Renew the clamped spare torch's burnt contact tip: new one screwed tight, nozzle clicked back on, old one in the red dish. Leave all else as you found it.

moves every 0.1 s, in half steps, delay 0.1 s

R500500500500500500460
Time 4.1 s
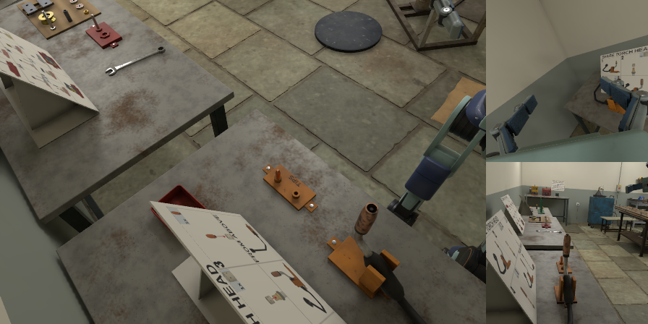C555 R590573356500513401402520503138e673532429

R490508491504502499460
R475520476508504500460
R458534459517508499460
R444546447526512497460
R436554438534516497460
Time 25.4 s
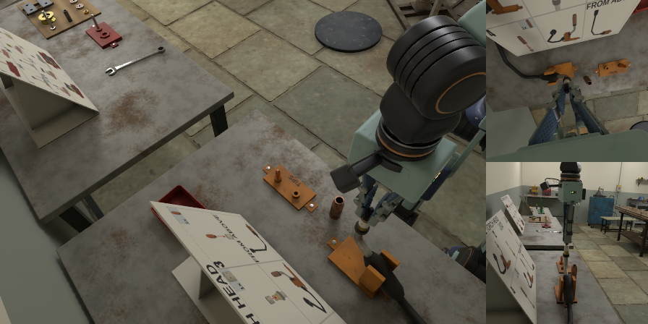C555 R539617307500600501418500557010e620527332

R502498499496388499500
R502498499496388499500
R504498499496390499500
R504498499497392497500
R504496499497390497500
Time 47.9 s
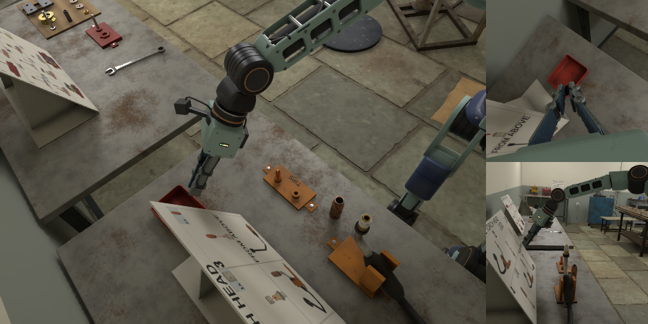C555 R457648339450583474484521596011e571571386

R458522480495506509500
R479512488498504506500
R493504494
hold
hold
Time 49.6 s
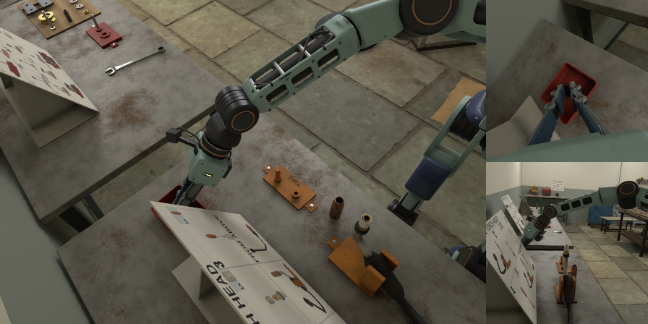C555 R449661336444579474487523596024e568581382

R500502500
hold
hold
hold
hold
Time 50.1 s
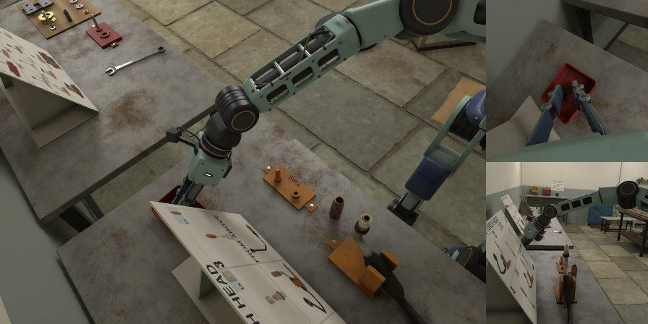C555 R449661336444579474487523596025e568581382

hold
hold
R503482503502500494500
R509458505505502489500
R517438507506502485500
R531440509507502481500
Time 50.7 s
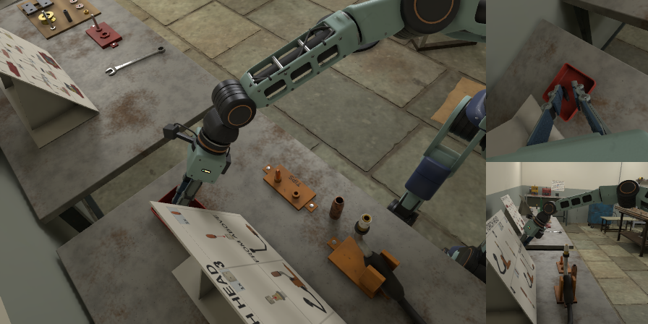C555 R451653337450583477490521597025e568578380

R551456517508504477500
R573476523511504476500
R587490529511504476500
R598498530510504474500
R600500530510504472500
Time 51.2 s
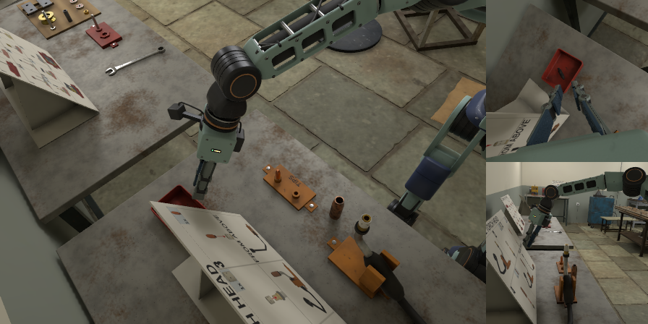C555 R471647343468594486497514599025e574563383

R601500533513504470500
R599500532512504472500
R600500530510504472500e520468516
R589500529510504474500e517478515
R576500526508504477500
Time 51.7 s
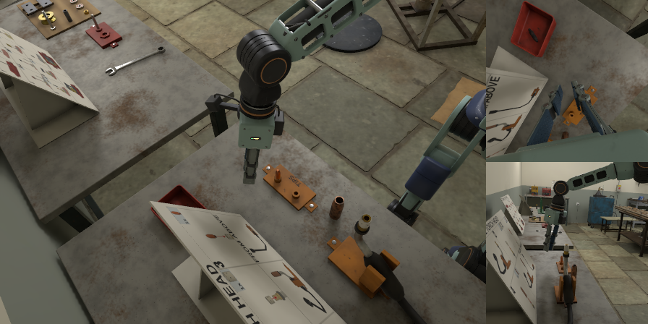C555 R495647351489599495503505600025e580552387

R555502518507502481500
R535504510504502487500
R515506504
hold
hold
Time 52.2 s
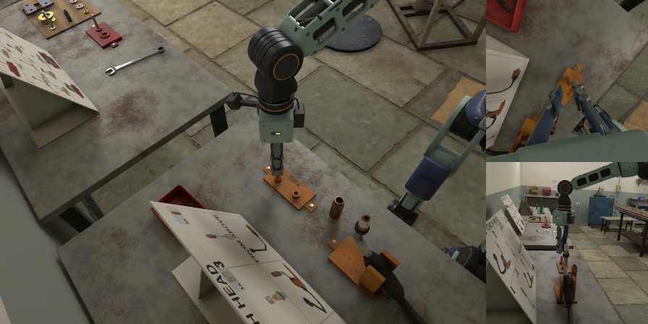C555 R506648354500600499506501600025e582550388

hold
hold
R499518502
R499536504
R499540504
R499532502
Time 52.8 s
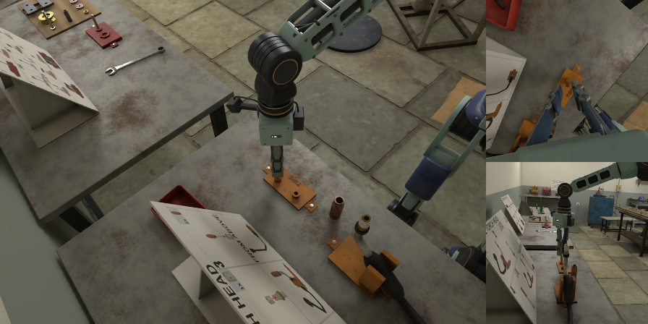C555 R505654355500600500506500600025e580553388

R502526501
R502522501
R500512500
hold
hold
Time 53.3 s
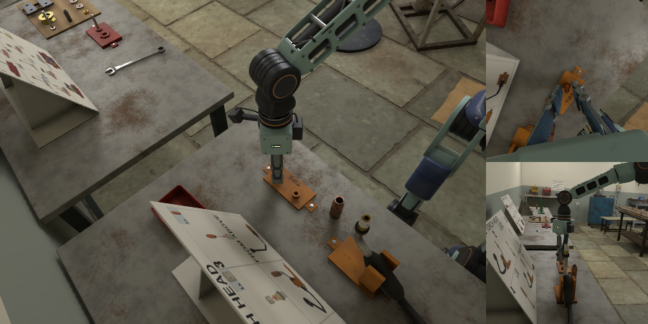C555 R505658355500600499506501600025e579555388

R500500500502500501475
hold
hold
hold
hold
